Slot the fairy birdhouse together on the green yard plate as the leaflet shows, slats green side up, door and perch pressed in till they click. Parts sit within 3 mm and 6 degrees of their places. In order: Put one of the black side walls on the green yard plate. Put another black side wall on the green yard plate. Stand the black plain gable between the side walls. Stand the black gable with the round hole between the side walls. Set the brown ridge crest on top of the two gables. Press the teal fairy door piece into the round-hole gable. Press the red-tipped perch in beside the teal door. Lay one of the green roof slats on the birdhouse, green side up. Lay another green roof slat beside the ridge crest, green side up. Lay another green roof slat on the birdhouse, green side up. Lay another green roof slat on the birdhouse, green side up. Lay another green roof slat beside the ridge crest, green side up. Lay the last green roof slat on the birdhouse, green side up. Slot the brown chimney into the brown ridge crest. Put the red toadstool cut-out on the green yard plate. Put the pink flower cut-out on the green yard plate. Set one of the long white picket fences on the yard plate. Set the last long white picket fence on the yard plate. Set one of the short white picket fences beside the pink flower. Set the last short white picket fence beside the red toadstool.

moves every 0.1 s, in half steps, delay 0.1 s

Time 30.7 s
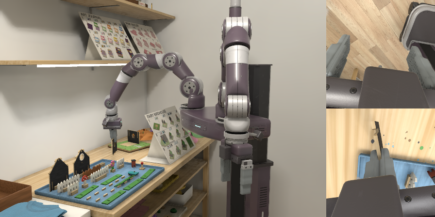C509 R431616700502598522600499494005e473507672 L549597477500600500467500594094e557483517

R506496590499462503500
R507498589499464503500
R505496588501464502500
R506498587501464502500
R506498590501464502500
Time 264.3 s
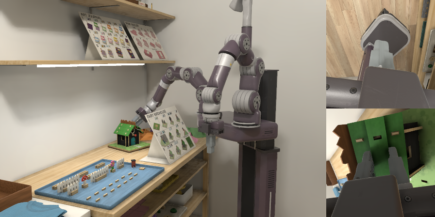C509 R448613788430567475549570552027e519524765 L546599575500600500425500567000e579488606

hold
hold
R500500497500500500510
R500500497500500500505
hold
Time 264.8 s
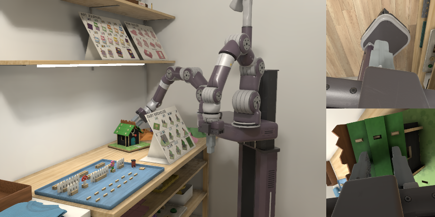C509 R448613787430567475548570552035e519524765 L546599575500600500425500567000e579488606

R501496499
hold
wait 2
R505492503
R508488506500500500468
R507488505
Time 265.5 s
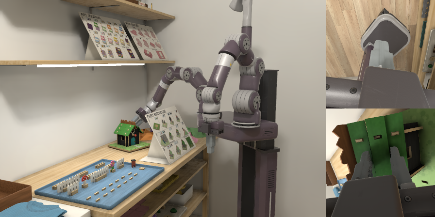C509 R448612788430567475548570552032e519524765 L546599575500600500425500567000e579488606

hold
hold
hold
R500500497
R500500494
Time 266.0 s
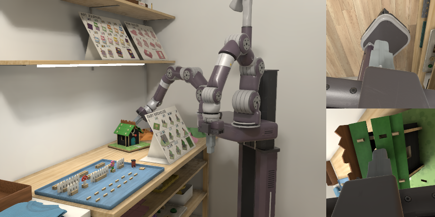C509 R448612789430567475548570552000e520523766 L546599575500600500425500567000e579488606

R499502493
R498504494
R498506494
R496506493
hold
hold
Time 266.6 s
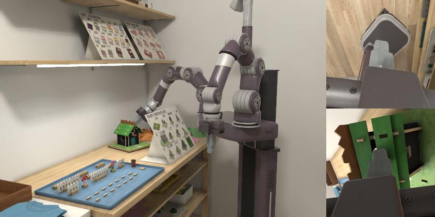C509 R448612788430567475548570552000e519523765 L547599575500600500425500567000e579488606

R498504494
R499502496
R500502497
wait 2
R503496500
R504492502
R501488501
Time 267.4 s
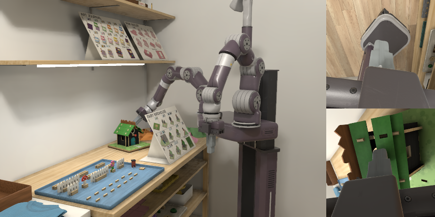C509 R449612788430567475548570552000e519523765 L546599575500600500425500567000e579488606

R499488496
R499492493
R500498494
R499502496
R498504494
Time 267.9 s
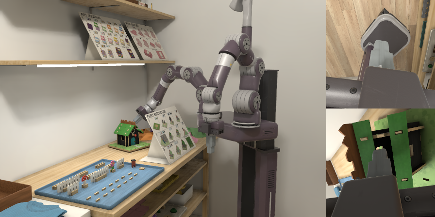C509 R448610788430567475549570552000e520522765 L546599575500600500425500567000e579488606

R498504494
R498502494
R499500496
hold
hold
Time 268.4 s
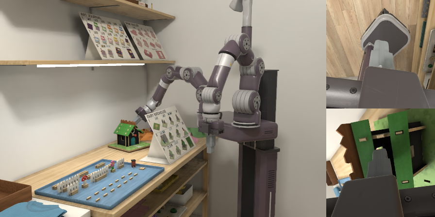C509 R447612787430567475549570552000e519523765 L546599575500600500425500567000e579488606

R503496500
hold
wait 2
R504494502
R505490503
R510486505
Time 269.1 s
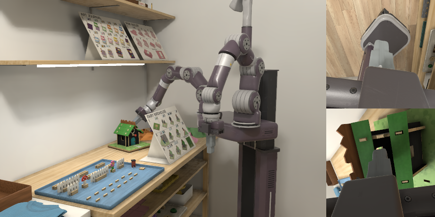C509 R448611788430567475549570552000e519522765 L546599575500600500425500567000e579488606

R511488506500500500538
R514498509
R516508512
R518512511
R518514511
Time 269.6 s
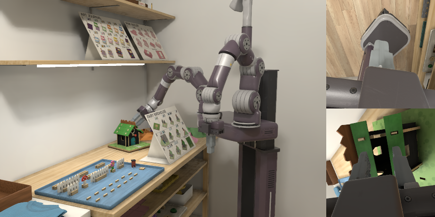C509 R450611790430567475549570552038e521522766 L546599575500600500425500567000e579488606

R519514512501502501500
R519512512
hold
hold
R501498499
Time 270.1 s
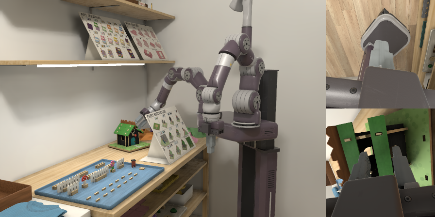C509 R454614793429566475548570552038e523525768 L546599575500600500425500567000e579488606

hold
R501500499
R497506497
R492512494501500499500
R491512492
R491508492
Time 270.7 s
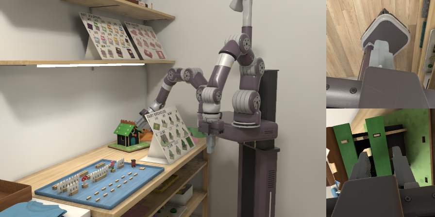C509 R453616792430567476549570552038e521527768 L546599575500600500425500567000e579488606

R493506493
R496504496
R499502496
R500500497
hold
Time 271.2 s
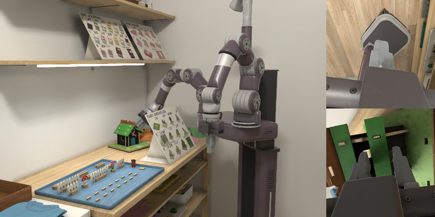C509 R451618791430567476549570552038e520528768 L546599575500600500425500567000e579488606

hold
R501498499500500500462
hold
R500498500
hold
hold
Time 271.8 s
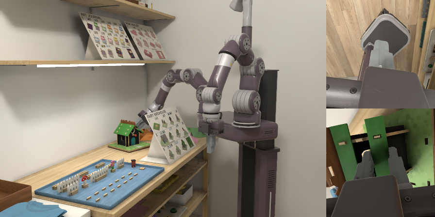C509 R451618791430567476549570552027e520528768 L546599575500600500425500567000e579488606

hold
R501496499
R504494502
R505492503
R505490503
R506490500
R506492500
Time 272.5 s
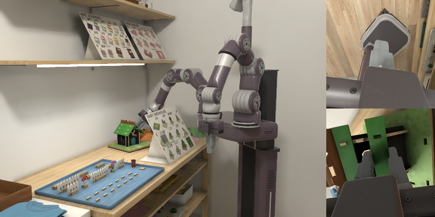C509 R452617792430567476549570552027e521527768 L546599575500600500425500567000e579488606

R499488496
R494484490
R491480487
R491480487
R491482487
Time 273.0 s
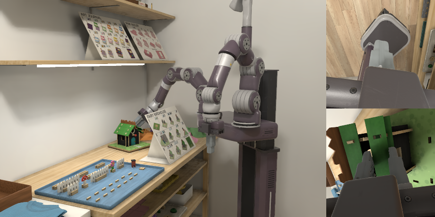C509 R451614791430567476549570552027e521525767 L546599575500600500425500567000e579488606

R492482488499500501500
R495488491
hold
hold
hold
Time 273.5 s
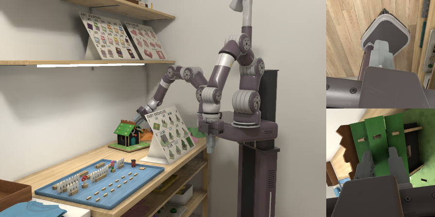C509 R449611789430567475549570552027e520523765 L546599575500600500425500567000e579488606

R500502497
R499504496
R498504494
R499502496
R499502496
R499502496
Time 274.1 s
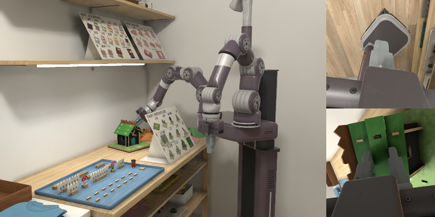C509 R448612788430567475549570552027e519524765 L546599575500600500425500567000e579488606

hold
R500502494
hold
hold
hold
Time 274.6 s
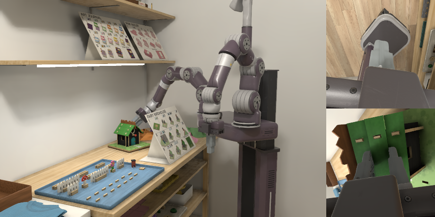C509 R448613787430567476549570552027e519524765 L546599575500600500425500567000e579488606

R501498499500500500510
R501498499500500500505
hold
hold
hold
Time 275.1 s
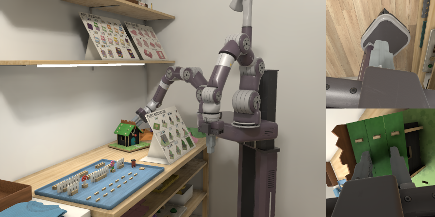C509 R448613787430567475549570552032e519524765 L546599575500600500425500567000e579488606

hold
R504494502
R508488503
R522474507501500499500
R538460504502500496500
R557444486506500486500
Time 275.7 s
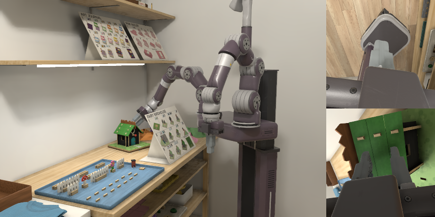C509 R452609789430568476550569552032e522519765 L546599575500600500425500567000e579488606

R569436466508500476500
R575432452510500467500
R575434446511498464504
R571436450511498464500
R565442456509498468500
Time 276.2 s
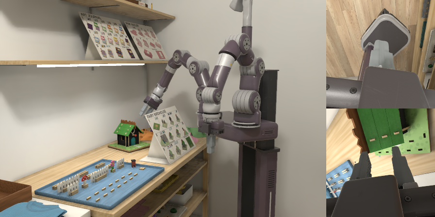C509 R468594779447583483564552557036e529499753 L546599575500600500425500567000e579488606

R555452462507498475500
R541462471504498483500
R525478483
R510492494499500496500
hold
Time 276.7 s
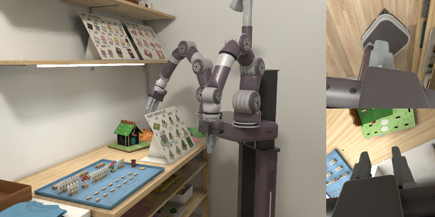C509 R479584773461591487571539559036e536487741 L546599575500600500425500567000e579488606

hold
hold
B505505500
B513513500
B522523499
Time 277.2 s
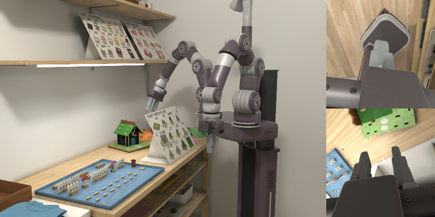C509 R478585772461591486571539559036e536487740 L546599574500600500425500567000e579488606

R495496488 B530532499
B538539499
B543544499
B545547499
B545547499
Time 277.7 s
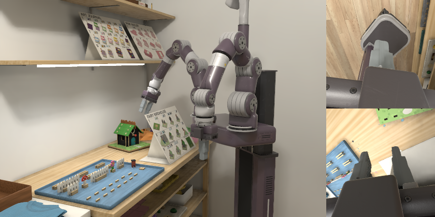C509 R466585744461591487571539559036e524487713 L533599547500600500426500567000e566488578

B545546499
B541542500
B536538500
B529530499
B520521499
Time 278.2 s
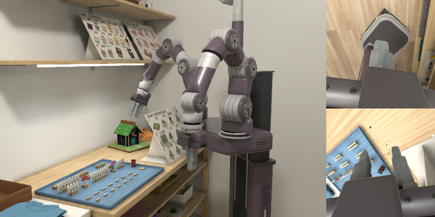C509 R454584718462591487571538559036e512487687 L520600520500600500426500567000e554488552

B510510500
hold
hold
hold
hold
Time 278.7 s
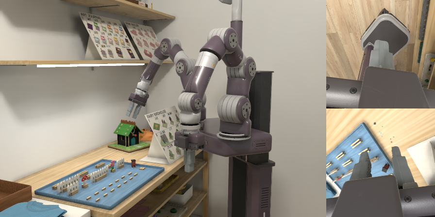C509 R453585716461591487571539559036e510487684 L520599518500600500426500567000e552488549

hold
hold
hold
hold
hold
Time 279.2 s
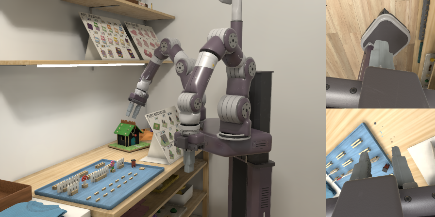C509 R453585716461591487571539559036e510487684 L519599518500600500426500567000e552488549

hold
R497498476504502499500
R493500453507506496500
R488500430512510495500
R485502414514512495500
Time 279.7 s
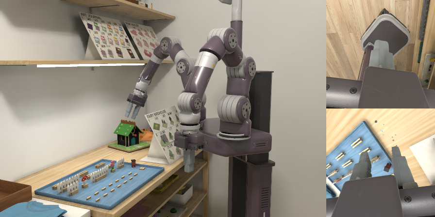C509 R451585707463593493574534558036e510484677 L519599518500600500426500567000e552488549

R488510406519514494500
R495522411522516491500
R498526429520514493500
R500526446514512495500
R500524455511512498500
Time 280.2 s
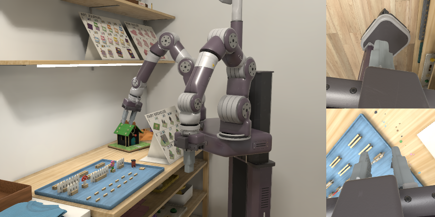C509 R449590687469594513583520553036e507481664 L519599518500600500426500567000e552488549

R503528452513512496500
R507540445519514497500
R509550441523518498500
R512558435526520499500
R516564434526518499500
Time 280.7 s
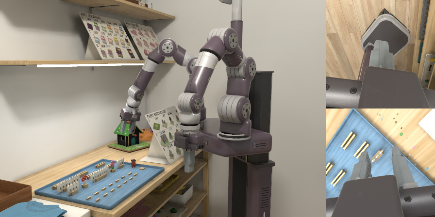C509 R450602672475591533590509543036e505493653 L519599517500600500426500567000e552488549

R522572437524518500500
R527574446521516500500
R540570472518514500500
R547562501514510501500
R537552518508506500500
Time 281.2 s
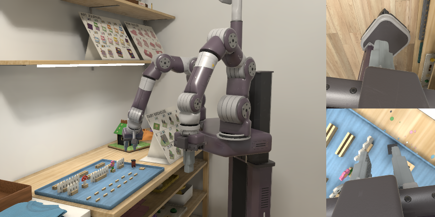C509 R457619661481583552595502533036e499508641 L519599517500600500426500567000e552488549

R520544519
R509526513500502500500
hold
hold
hold
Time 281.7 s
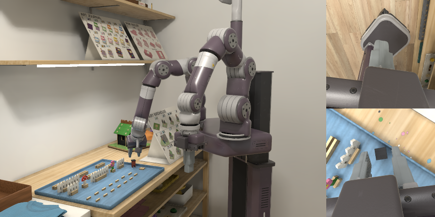C509 R461626664482582555595501530036e497515640 L519599517500600500426500567000e552488549

R497508505
R494516511501502499500
R495516512
R497512508
R500516506
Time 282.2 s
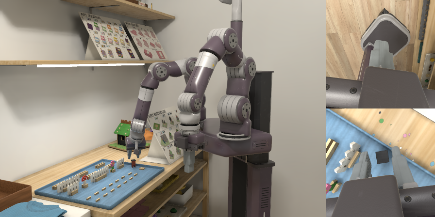C509 R459629666483581555596500529036e495518641 L519599517500600500426500567000e552488549

R500520508
R500520508
R498516507
R500510506
R501506504
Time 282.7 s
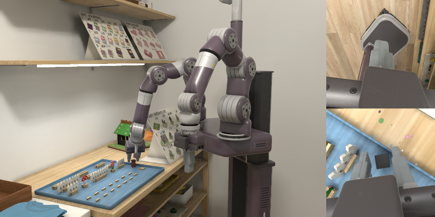C509 R459634668483581555596500529036e493522641 L519599517500600500426500567000e552488549

hold
hold
hold
R500498500500500500464
hold
hold
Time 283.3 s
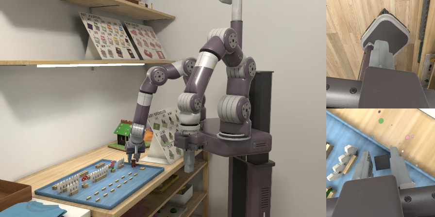C509 R459635668483581555596500530021e493523642 L519599517500600500426500567000e552488549

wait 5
R503500503
hold
hold
hold
R501496501
R501490501
R501484501
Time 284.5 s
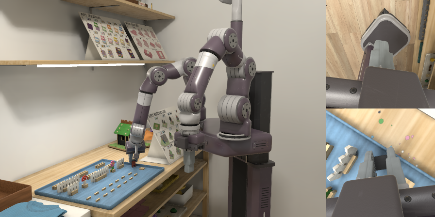C509 R459635668483581555596500530021e493523642 L519599517500600500426500567000e552488549

R500476503
R496468514
R490462531
R479462554500500500500
R469464576
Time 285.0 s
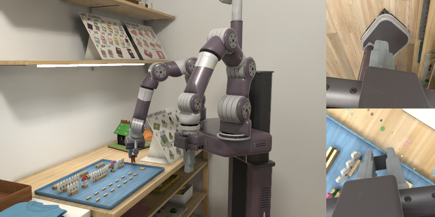C509 R458628671483582555595500530021e495517644 L519599517500600500426500567000e552488549

R467468592500500500500
R466464597
R469460597
R474454596
R479450597501498501500
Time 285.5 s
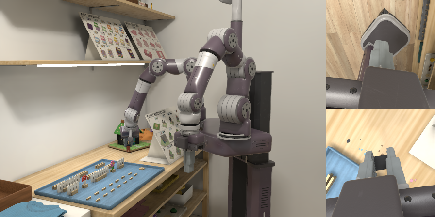C509 R449618696483582554595500530021e495511660 L519599518500600500426500567000e552488549

R482448597500496500500
R484448595500492500500
R485446594500486500500
R485444591500482500500
R485442591500480500500
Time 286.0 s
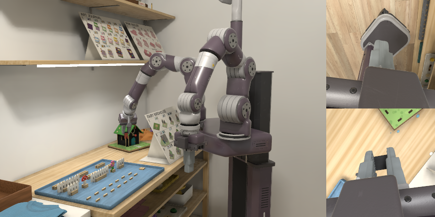C509 R444606719479583553593500536021e497505670 L519599518500600500426500567000e552488549

R487442590500478500500
R488442591500478500500
R489444593500478500500
R490448590501476501500
R493452585503478500500
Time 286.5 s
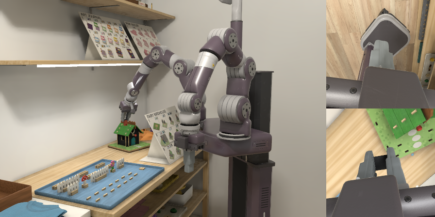C509 R440591745469583546584500555021e497494687 L519599518500600500426500567000e552488549

R494454580504480502500
R499460579503482503500
R505470589503480503500
R512488591503482503500
R514514581503484503500
